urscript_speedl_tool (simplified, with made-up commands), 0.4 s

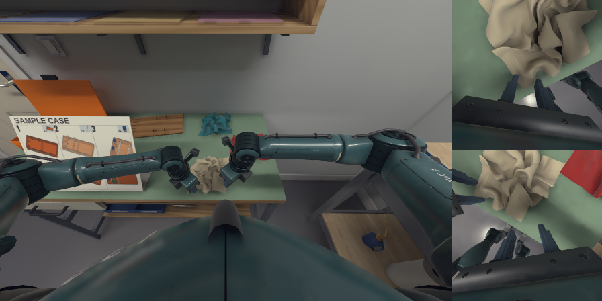R 23 478 289, -15 98 14, 72 0 69, 47. L -140 545 296, 8 99 11, 74 2 -67, 34. Base. Head 0 48. Camera 574, 0 74 67, 100 0 0

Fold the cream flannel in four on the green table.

right: speedl(in_tool([0.000, -0.001, 0.005, 0.00, 0.00, 0.00]), a=5)
right: rq_move(175)
left: speedl(in_tool([-0.001, 0.001, 0.004, -0.01, 0.00, 0.00]), a=5)
left: rq_move(175)
set_base([0.000, 0.000, 0.000])
set_head([0.00, 0.00])
